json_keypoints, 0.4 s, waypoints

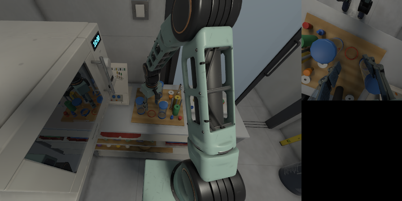R 451 158 120, -1 0 -100, -63 78 0, 68. Base. Camera -6 139 760, 61 3 -79, 5 -100 0
{"arm": {"points": [451.6, 157.7, 240.4, 478.4, 123.3, 120.3, 422.8, 191.8, 120.6]}, "base": [0.0, 0.0, 0.000]}

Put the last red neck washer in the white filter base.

{"arm": {"points": [450.8, 156.6, 147.2, 477.9, 121.9, 27.2, 422.5, 190.6, 27.3]}, "base": [-0.2, 0.1, 0.000]}
